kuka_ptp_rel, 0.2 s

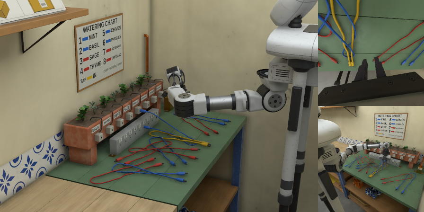R joints -32 84 84 98 -105 -100 95, 670 -168 105, -34 -8 -94, 28 -96 -2, 21. Torso joints 609. Base. Camera -127 1947 928, 39 -86 -33, -91 -41 1

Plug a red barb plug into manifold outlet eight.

PTP_REL {A1 3.15, A2 3.78, A3 3.54, A4 1.43, A5 -1.86, A6 -0.37, A7 13.19}
SET_torso({t1 -7.1})
